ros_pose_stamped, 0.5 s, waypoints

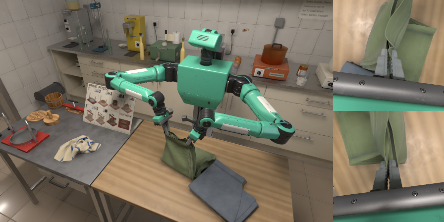R 502 -72 206, 9 37 -93, 98 -22 1, 5. L 529 66 206, -3 -38 -92, -100 6 0, 6. Camera 1311 291 985, -74 -34 -58, -41 91 0
right_pose: {position: {x: 0.5017, y: -0.0722, z: 0.2061}, orientation: {x: -0.766, y: -0.613, z: -0.152, w: 0.117}}
right_gripper: {position: 0.0045}
left_pose: {position: {x: 0.5287, y: 0.0658, z: 0.2057}, orientation: {x: 0.672, y: -0.714, z: 0.133, w: 0.142}}
left_gripper: {position: 0.0056}

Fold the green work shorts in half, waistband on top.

right_pose: {position: {x: 0.4269, y: -0.0566, z: 0.1914}, orientation: {x: -0.763, y: -0.618, z: -0.148, w: 0.119}}
right_gripper: {position: 0.0044}
left_pose: {position: {x: 0.4510, y: 0.0808, z: 0.1910}, orientation: {x: 0.649, y: -0.736, z: 0.123, w: 0.148}}
left_gripper: {position: 0.0049}
